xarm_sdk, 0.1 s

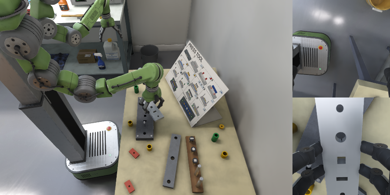R 498 -209 111, -5 1 -100, 93 36 -4, 45, tips 18 -30 146, 18 31 146, -18 31 146, -18 -30 146. L 316 427 162, 0 0 -100, 100 8 0, 126, tips 18 74 147, 18 -74 147, -18 -74 147, -18 74 147. Base. Camera 417 -811 927, 6 63 -77, 99 -16 -5
right.set_servo_cartesian([497.7, -209.3, 111.0, -177.5, -1.5, 110.9])
right.set_gripper_position(304)
right.move_thumb(18.2, -30.3, 145.6)
right.move_index(18.4, 30.8, 145.8)
right.move_middle(-18.4, 30.9, 145.7)
right.move_ring(-18.4, -30.3, 145.7)
left.set_servo_cartesian([315.9, 427.4, 161.5, 179.9, 0.2, 94.6])
left.set_gripper_position(850)
left.move_thumb(18.4, 74.0, 146.6)
left.move_index(18.4, -74.1, 146.5)
left.move_middle(-18.4, -74.1, 146.5)
left.move_ring(-18.4, 74.1, 146.5)
base.move(0.0, 0.0, 0.0)

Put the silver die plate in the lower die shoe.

right.set_servo_cartesian([489.5, -206.9, 118.2, -178.7, -0.4, 92.1])
right.set_gripper_position(203)
right.move_thumb(18.3, 2.9, 131.4)
right.move_index(18.4, -15.0, 123.0)
right.move_middle(-18.4, -14.9, 123.8)
right.move_ring(-18.4, 15.1, 123.4)
left.set_servo_cartesian([315.4, 427.5, 161.6, 179.9, 0.2, 94.6])
